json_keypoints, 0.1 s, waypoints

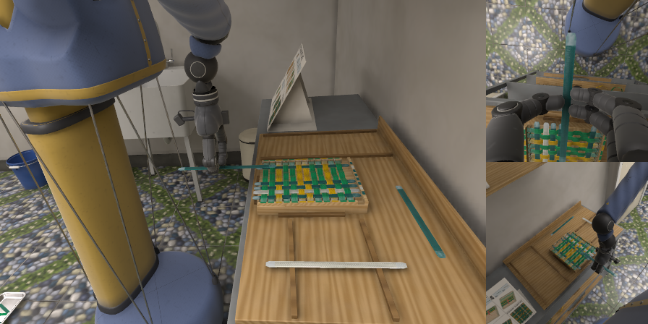R 434 -107 92, 1 0 -100, -28 96 0, 7, tips 0 -16 159, 15 14 160, -15 14 161. Base. Camera 797 -789 499, -34 82 -46, 94 34 -9
{"arm": {"points": [432.9, -107.6, 212.2, 437.7, -120.5, 92.3, 430.1, -94.3, 92.2], "thumb": [0.0, -15.7, 158.6], "index": [15.2, 14.3, 159.9], "middle": [-15.2, 14.0, 160.6]}, "base": [0.0, 0.0, 0.000]}

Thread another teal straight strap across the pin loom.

{"arm": {"points": [373.3, -102.3, 203.3, 376.5, -112.1, 83.3, 371.6, -92.7, 83.2], "thumb": [0.0, -11.7, 156.5], "index": [15.2, 11.3, 158.6], "middle": [-15.2, 10.3, 159.2]}, "base": [0.0, -0.1, -0.001]}
